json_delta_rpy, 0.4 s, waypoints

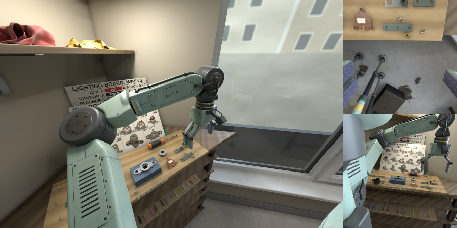R 501 -325 171, 0 0 -100, 11 -99 0, 120. Base. Camera 236 -44 483, 77 -43 -47, -48 -87 0

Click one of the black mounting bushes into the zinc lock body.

{"arm": {"position": {"x": 3.6, "y": 0.1, "z": -33.6}, "rotation": {"roll": 0.0, "pitch": 0.0, "yaw": -1.0}, "grip": 0.67}, "base": {"forward": -0.1, "left": 0.1, "turn_left": 0.0}}
